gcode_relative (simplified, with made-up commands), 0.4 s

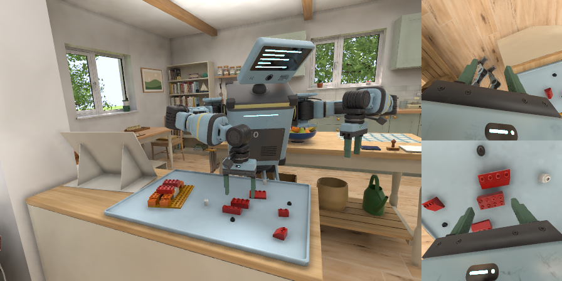R 550 -135 59, -1 -1 -100, -27 -96 1, 82. L 409 320 152, 1 1 -100, 57 -82 0, 60. Base. Camera 1280 -174 407, -98 -8 -21, -7 100 -5

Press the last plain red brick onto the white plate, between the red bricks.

T1 G91 G1 X0.1 Y0.1 Z-5.1
